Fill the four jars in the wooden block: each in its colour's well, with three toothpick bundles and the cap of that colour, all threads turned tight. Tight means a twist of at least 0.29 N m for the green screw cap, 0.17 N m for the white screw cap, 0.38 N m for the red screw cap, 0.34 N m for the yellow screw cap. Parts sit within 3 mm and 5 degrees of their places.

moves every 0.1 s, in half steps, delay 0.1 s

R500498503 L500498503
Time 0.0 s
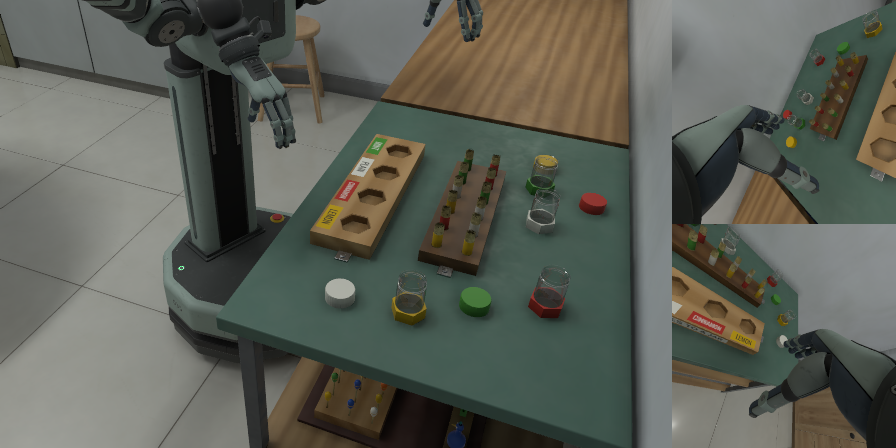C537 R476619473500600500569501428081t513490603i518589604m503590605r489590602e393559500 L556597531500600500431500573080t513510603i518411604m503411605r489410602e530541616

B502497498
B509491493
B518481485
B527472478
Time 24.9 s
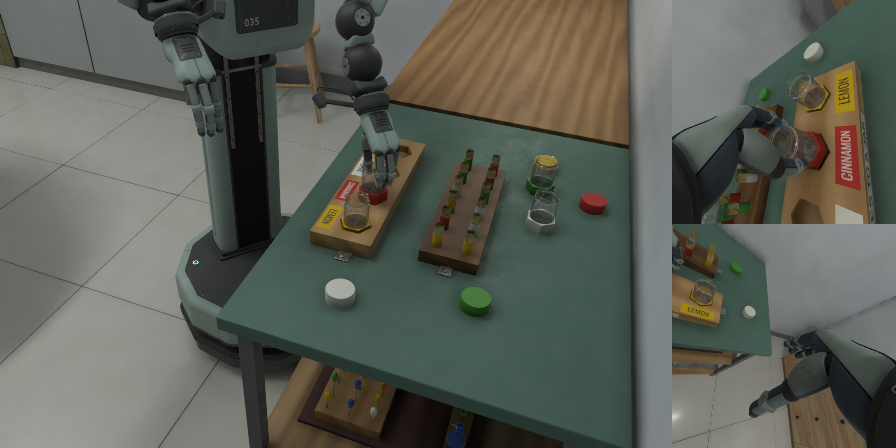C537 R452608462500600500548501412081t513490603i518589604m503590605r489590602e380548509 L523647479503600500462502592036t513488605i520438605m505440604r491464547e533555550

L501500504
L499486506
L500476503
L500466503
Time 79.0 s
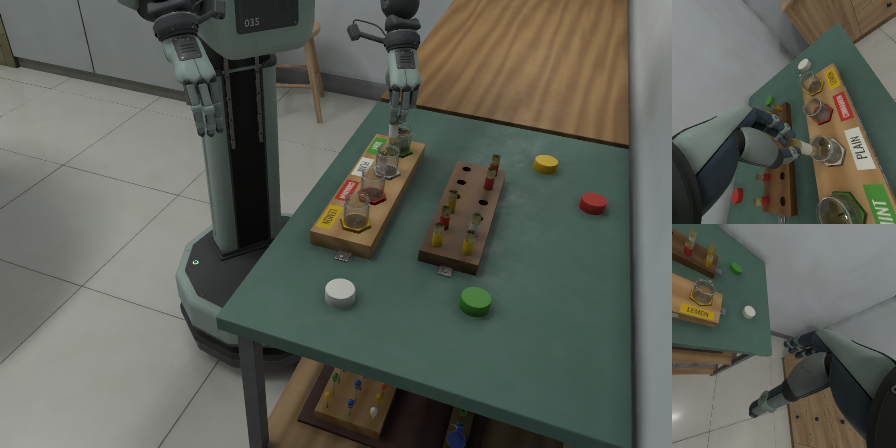C537 R452608462500600500548501412081t513490603i518589604m503590605r489590602e380548510 L532629502499600499489501599010t513471605i520448605m505449605r491466552e553540580

L501540504
L495544504500500500500
L491544504503500500500
L489534506503500500500
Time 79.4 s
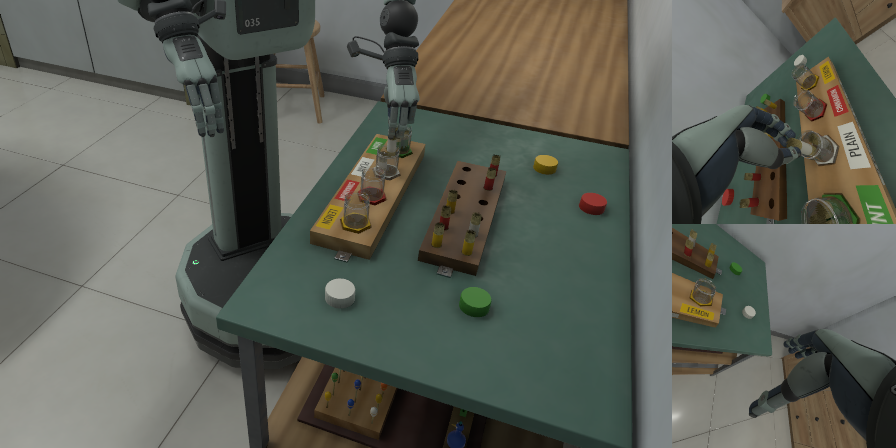C537 R452608462500600501548501412081t513490603i518589604m503590605r489590602e380548510 L531638502499600499488501599010t513471605i520448605m505449605r491466552e554544575

L489522506503500500500
L494510505503500500500
hold
hold
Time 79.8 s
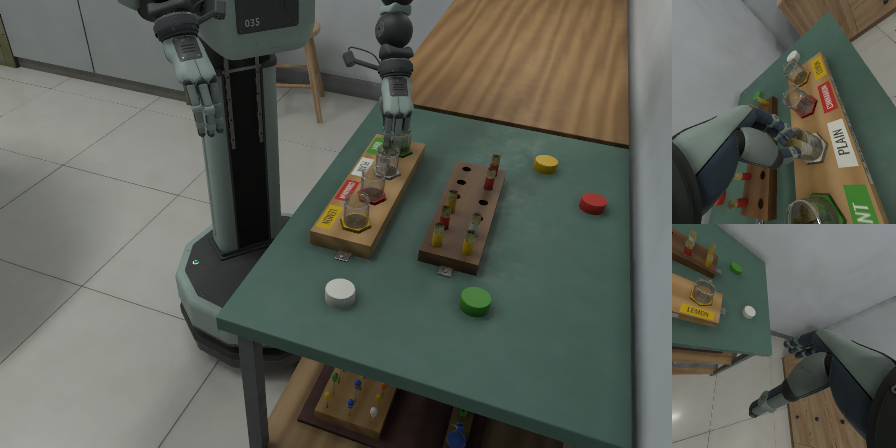C537 R452608462500600501548501412081t513490603i518589604m503590605r489590602e380548510 L529641503498600500488499599010t513471605i520448605m505449605r491466552e553546573

Lt500496499i500503499m500502499
L500500503500498503500t500499500i500501500m500501500
Lt500501500i500499500m500499500
hold
Lt500501500i500499500m500499500
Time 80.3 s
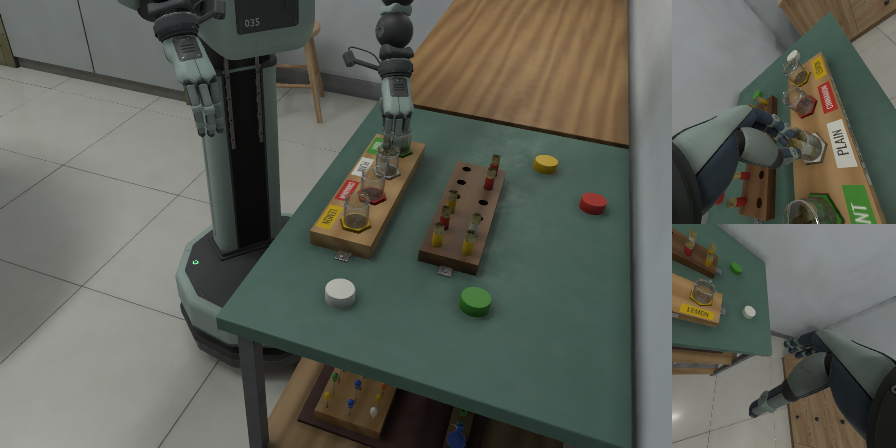C537 R452608462500600501548501412081t513490603i518589604m503590605r489590602e380548510 L529641503497600500487499599012t512473605i520447606m505448606r491466552e554546573

Li500499500m500498500
L501496502t500503500i500497500m500497500
L501492502t500507500i500494500m500494500r500500502
L503480500t500510500i500491500m500491500r500500503
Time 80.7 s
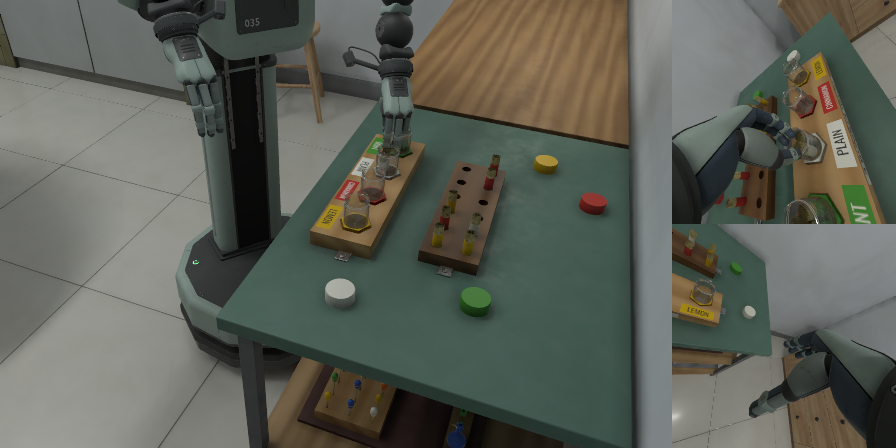C537 R452608462500600501548501412081t513490603i518589604m503590605r489590602e380548510 L529641503497600500487499599016t512474605i520444606m505446605r491466552e554546573

L507472492500498500500i500494500m500493500
L523476471500494500500r500500502
L541490445502490499500
L556504421502488499500i500501500
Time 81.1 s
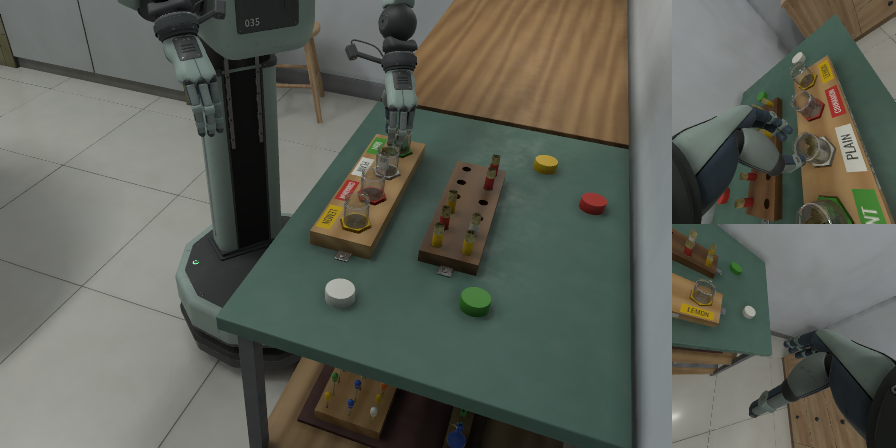C537 R452608462500600500548501412081t513490603i518589604m503590605r489590602e380548510 L533636498497600500485499599032t512483605i520437606m505438606r491466555e552545572

L566508407499486498500
L570508403499484498500
L570508403499482498500
L569508405499484498500
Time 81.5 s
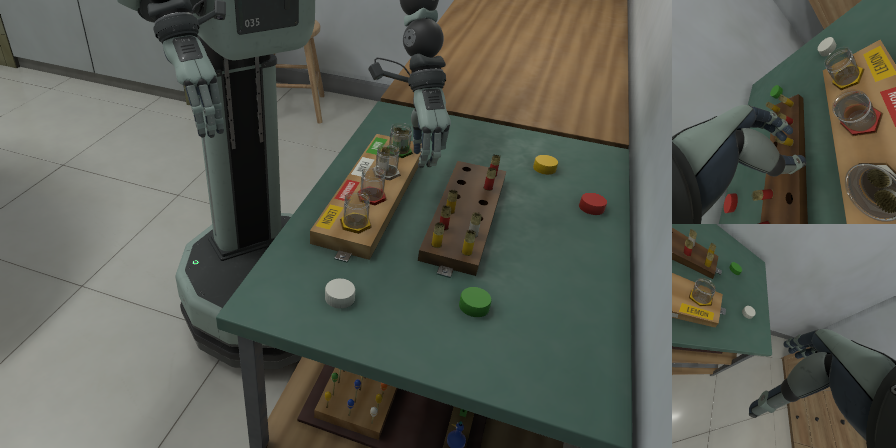C537 R452608462500600501548501412081t513490603i518589604m503590605r489590602e380548510 L547638478498600501474498597032t512483605i520438606m505438606r491466555e548554560

L569506405499484496500
L563508414499486496500
L554510425499486498500
L538514450497490500500
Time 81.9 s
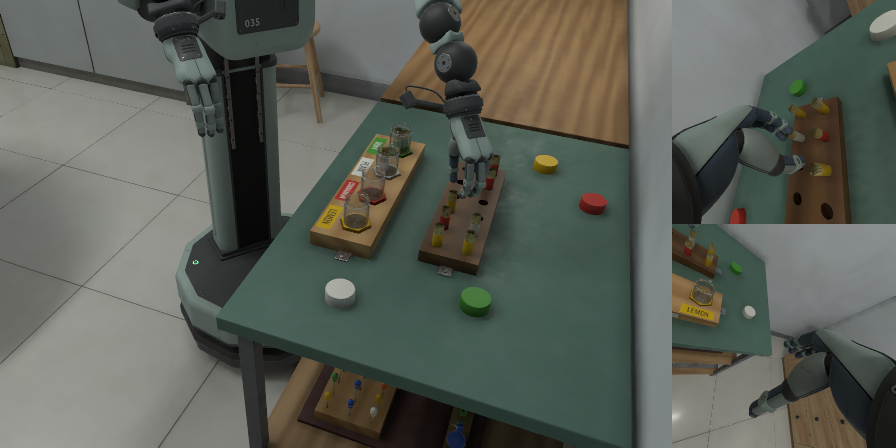C537 R452608462500600501548501412081t513490603i518589604m503590605r489590602e379548510 L560641459500600502464498593032t512484605i520438606m505438606r491466555e540570547

L519520476
L508516494
hold
L502500503
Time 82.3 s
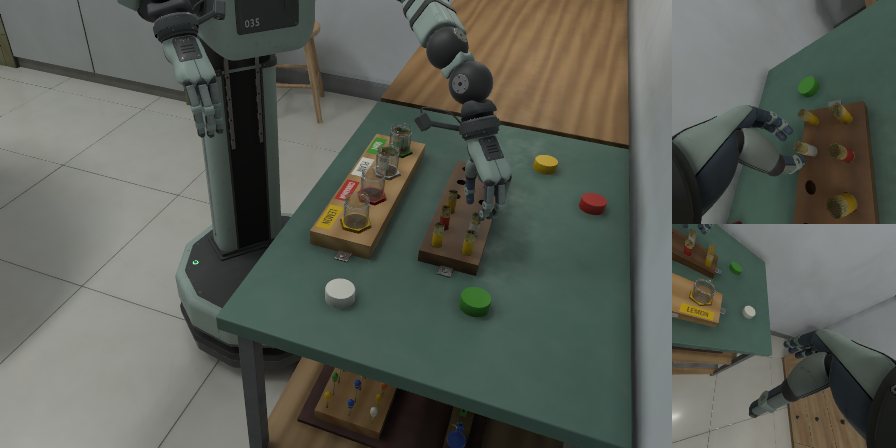C537 R452608462500600501548501412081t513490603i518589604m503590605r489590602e379548510 L564644453500600501461499592032t512484605i520438606m505438606r491466555e537578543

hold
hold
hold
hold
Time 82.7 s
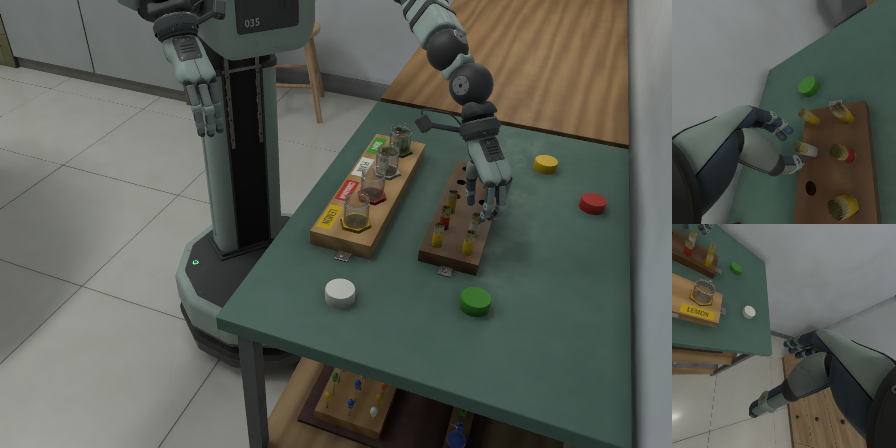C537 R452608462500600501548501412081t513490603i518589604m503590605r489590602e379548510 L564645453500600501461499592032t512484605i520438606m505438606r491466555e537578543

L499496506
L500496507
hold
L502498506
hold
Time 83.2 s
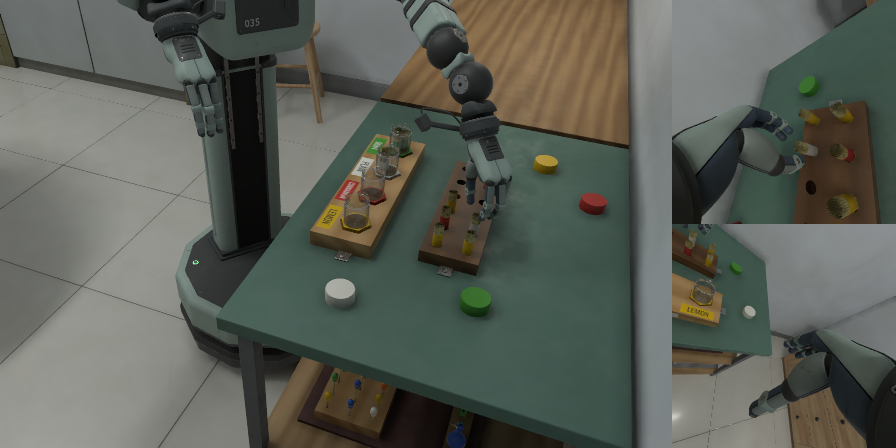C537 R452608462500600501548501412081t513490603i518589604m503590605r489590602e379548510 L564644454500600501461499592032t512484605i520438606m505438606r491466555e538577544

hold
L501506504t500496500i500503500m500503500
L501512504t500493500i500506500m500506500
L501514504t500493500i500506500
L500512503500498500500t500494500i500506500m500506500
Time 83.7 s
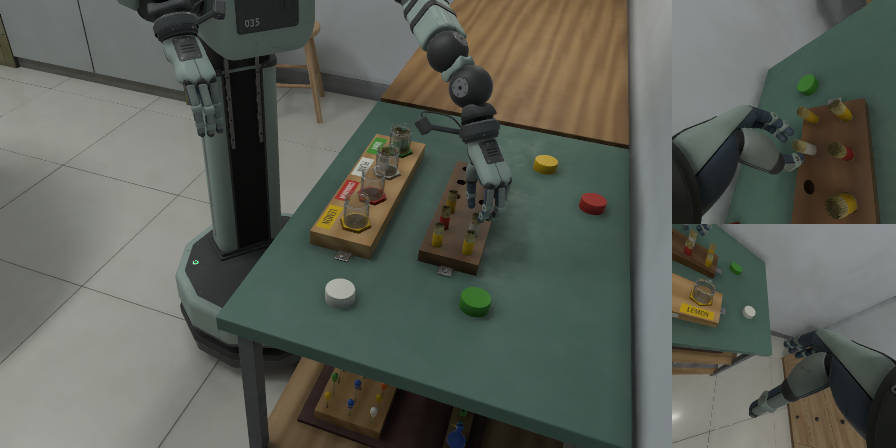C537 R452608462500600501548501412081t513490603i518589604m503590605r489590602e379548510 L564647454500600501461499592022t512478605i520443606m505443606r491466555e538579543

L500510503t500494500i500506500m500506500
L501508504t500494500i500506500m500506500
Lt500494500i500506500m500506500
L499502506t500499499i500501499m500506499
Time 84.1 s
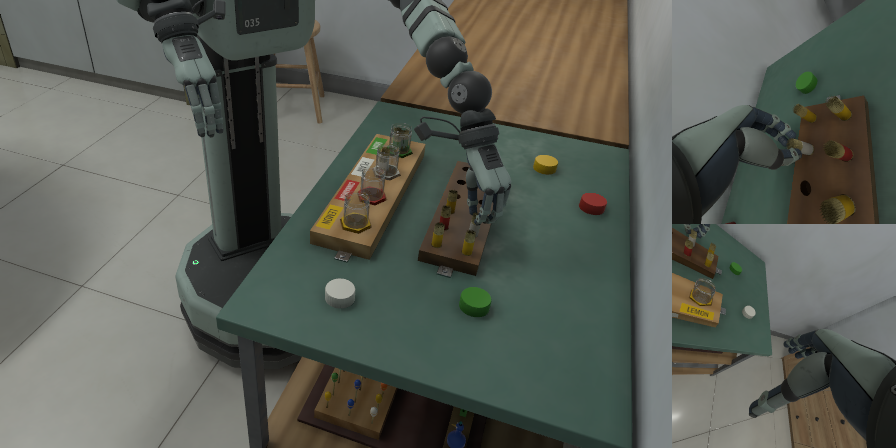C537 R452608462500600501548501412081t513490603i518589604m503590605r489590602e379548510 L564648454500600501460499592011t512473606i521449606m505449606r491466555e537580543

Lt501495499i499503499m500501499
L501498504t501491498i499504499m500501499r500500499
L501484504t501491498r500500498
L499464506500502500500i499505499m500502499
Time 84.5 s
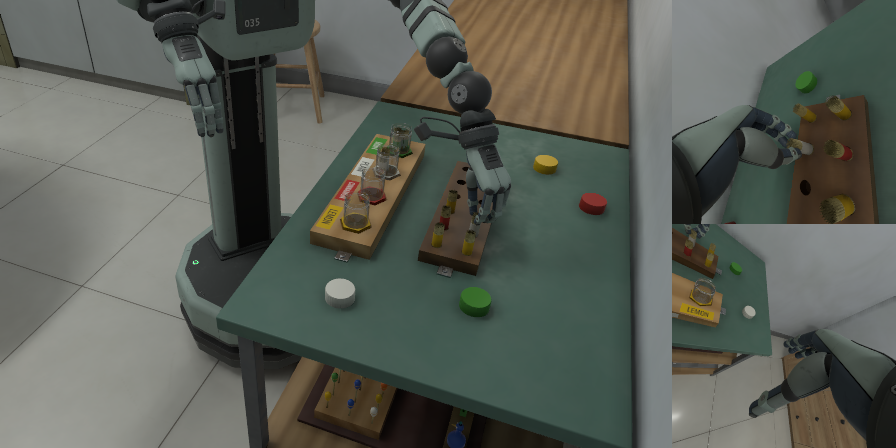C537 R452608462500600501548501412081t513490603i518589604m503590605r489590602e379548510 L564648454500600501460499592010t512472605i521449606m505450606r491466554e537580543

L492434513500504500500t501493498m500503499r500500498
L485414526500508500500
L470424550500516500500r500499498
L455444570500524500500
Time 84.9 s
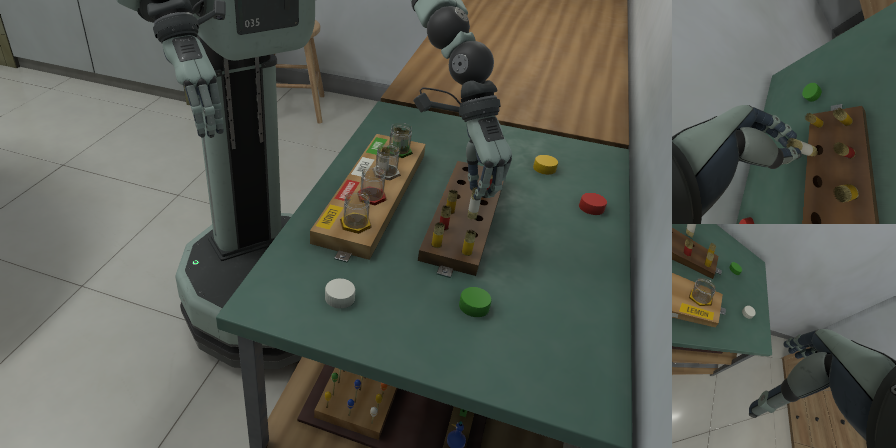C537 R452608462500600501548501412081t513490603i518589604m503590605r489590602e379548510 L561633458500600501466499594010t512472605i520449606m505450606r491466552e541564549

L442466587500530500500
L434482596500536500500
L430492601501538502500e540450575
L429494602501538502500e537460570
